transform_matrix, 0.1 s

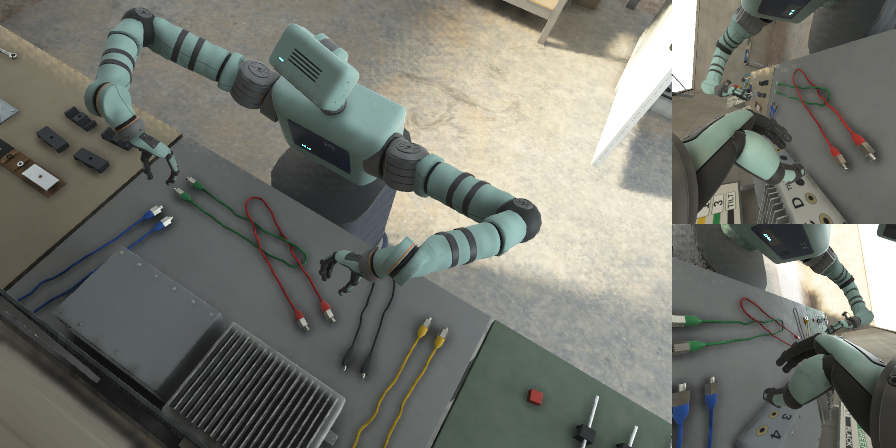R 467 -238 176, 36 15 -92, -39 92 0, 33, tips 13 16 104, 20 63 106, 5 62 105. L 465 250 184, 42 -12 -90, 27 96 0, 33, tips 13 -16 104, 20 -63 106, 5 -62 105. Base. Camera 889 424 1141, -49 -22 -85, -53 84 9
right matrix: -0.850 -0.387 0.358 0.467 -0.358 0.922 0.148 -0.238 -0.388 -0.002 -0.922 0.176; gripper: 0.033; thumb: 0.013 0.016 0.104; index: 0.020 0.063 0.106; middle: 0.005 0.062 0.105
left matrix: -0.866 0.267 0.423 0.465 0.239 0.964 -0.119 0.250 -0.439 -0.002 -0.898 0.184; gripper: 0.033; thumb: 0.013 -0.016 0.104; index: 0.020 -0.063 0.106; middle: 0.005 -0.062 0.105
base: 0.000 0.000 0.000

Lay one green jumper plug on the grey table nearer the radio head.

right matrix: -0.785 -0.556 0.272 0.456 -0.525 0.831 0.183 -0.239 -0.328 0.000 -0.945 0.159; gripper: 0.034; thumb: 0.013 0.016 0.105; index: 0.020 0.063 0.105
left matrix: -0.858 0.300 0.418 0.451 0.269 0.954 -0.134 0.269 -0.439 -0.002 -0.899 0.177; gripper: 0.034; thumb: 0.013 -0.016 0.105; index: 0.020 -0.063 0.105
base: 0.000 0.000 -0.001
